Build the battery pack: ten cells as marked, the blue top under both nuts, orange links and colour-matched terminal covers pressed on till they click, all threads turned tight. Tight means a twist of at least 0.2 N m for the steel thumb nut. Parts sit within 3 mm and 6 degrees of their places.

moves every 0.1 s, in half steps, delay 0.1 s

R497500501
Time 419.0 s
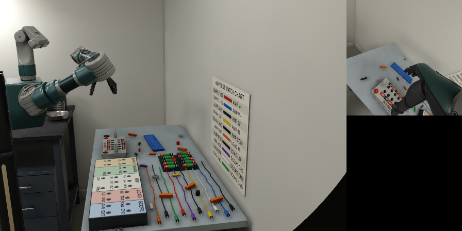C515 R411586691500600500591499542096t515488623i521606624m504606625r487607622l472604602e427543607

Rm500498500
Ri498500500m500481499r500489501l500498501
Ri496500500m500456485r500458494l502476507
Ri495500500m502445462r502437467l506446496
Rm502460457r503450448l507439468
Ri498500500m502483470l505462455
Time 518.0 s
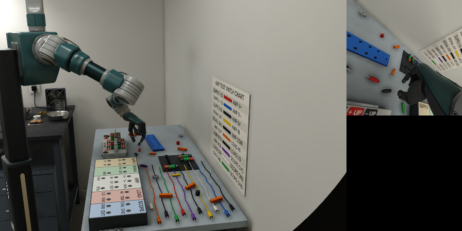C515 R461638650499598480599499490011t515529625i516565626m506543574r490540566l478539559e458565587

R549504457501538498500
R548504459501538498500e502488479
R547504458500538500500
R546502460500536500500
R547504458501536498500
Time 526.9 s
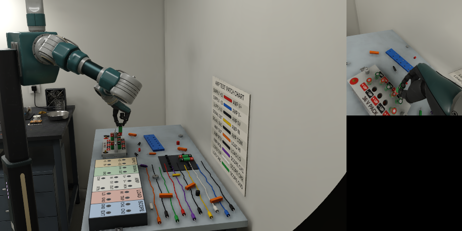C515 R436622669486599510586507551005t515533624i515561625m506545563r490542556l478541551e457561577

R452494539514464497500
R452506539513464499500e501506513
R456520534512464498500e499508513
R468540526510470497500e495512507
R479556515506478500500
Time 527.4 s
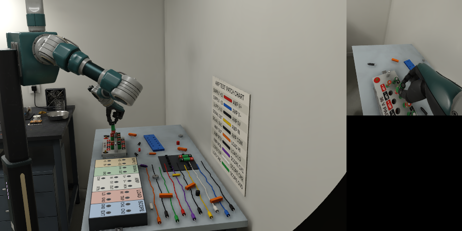C515 R425624679485598515564498577005t515533624i515561625m506545563r490542556l478541551e457564582

R489554506504486501500
R496540500
R498518499502498501500
R498506499
hold
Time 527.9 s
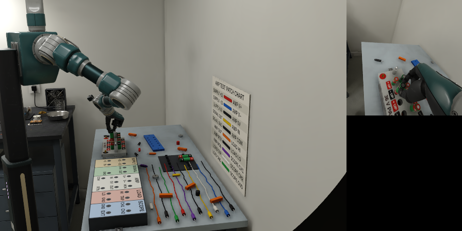C515 R423634681483597516557496582005t515533624i515561625m506545563r490542556l478541551e455567582

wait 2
R497502501
R499506502
R499510502
R497508501
R497508501
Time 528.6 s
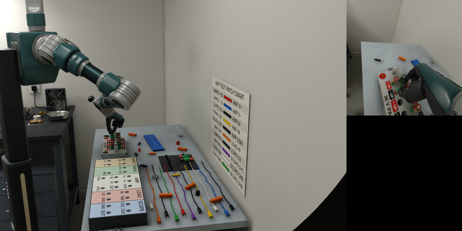C515 R423636681483597516557496582005t515533624i515561625m506545563r490542556l478541551e455568582

R497510501
R496512500
R496510500
R498510499501500498500
R498510499
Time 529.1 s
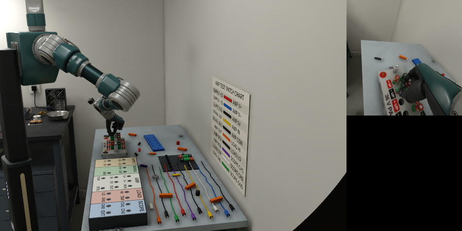C515 R423639681483597516557496582005t515533624i515561625m506545563r490542556l478541551e454569582

R497512501
R497510501
R497510501
R498508499
R496508499
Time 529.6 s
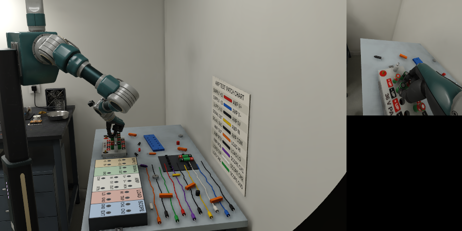C515 R423642681483597517557496582005t515533624i515561625m506545563r490542556l478541551e453571582

R498506499
hold
hold
Rt501511497i502489497
R497500501498498499500t500504499i500496499
Rt500499500i500501500
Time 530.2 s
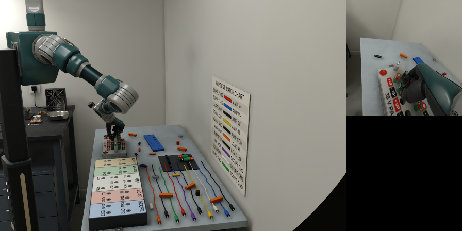C515 R423643681483597517557496582005t515533624i515561625m506545563r490542556l478541551e453571582

Rt500499500i500501500
Rt500498500i500502500
R496496499t500498500i500502500
R498478499500504500500t500498500i500502500e507488498
R501458498500510500500t500498500m500500501e510482495
R517454490500520500500m500498503r500500503l500500503e508482486
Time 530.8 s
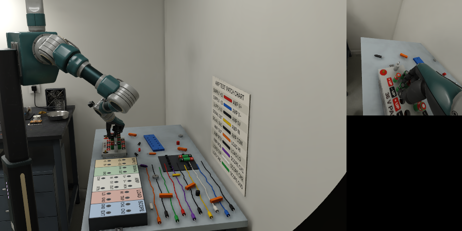C515 R423641681483597516557496582010t515530625i515565625m506545563r490542556l478541551e453570582

R531460480500530500500m500497505r500499504l500499503e503484475
R543476474500536500500m500499507r500498507l501498506
R543492472499538502500
R546502471497538501500m500500504r500499505l500500503
R548506472497538501500m500500502r500500502l500500502
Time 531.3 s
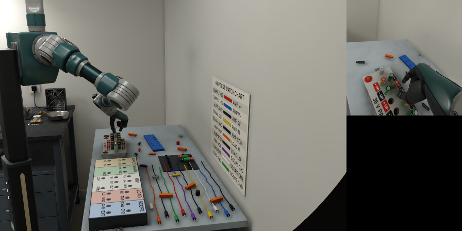C515 R432633676487597520576497564010t515529625i515566626m507543570r490540563l479539557e454567577

R548508472498538499500m500500502r500500502
R546510471498538499500
R548508472498538499500m500501502l500500501e498496488
R548508472497538501500e499496491
R548506472500538500500e499496491
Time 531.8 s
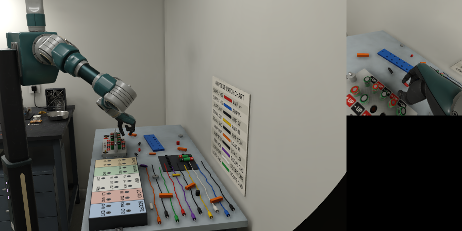C515 R445635668494597522594498535010t515529625i515566626m507543573r490540566l479539559e452568573

R546508471500538500500
R548508472498538499500
R548508472497536501500
R546508471497536501500
R546508471497538501500
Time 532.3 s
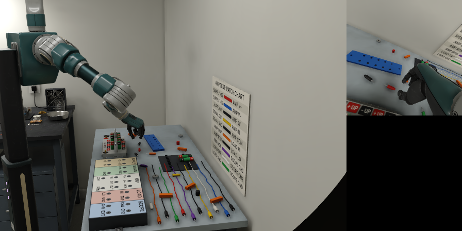C515 R459637660501597523600499501011t515529625i515565626m507543574r490540566l478540559e451568571

R546508471497538501500
R547508473500538500500e503496503
R547506473500538500500
R548506472498538499500
R548508472497536501500
